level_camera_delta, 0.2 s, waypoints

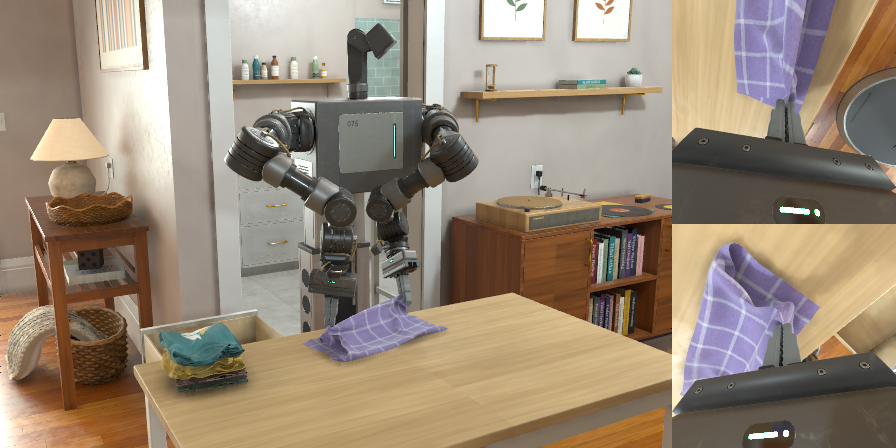R -23 581 1626, -9 100 3, -99 -9 13, 2. L 180 591 1818, 14 85 -50, -49 50 71, 2. Base. Camera 1445, 0 21 98, 100 1 0

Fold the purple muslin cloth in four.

R516500484500500500498 L517499483500500500498 B500500500
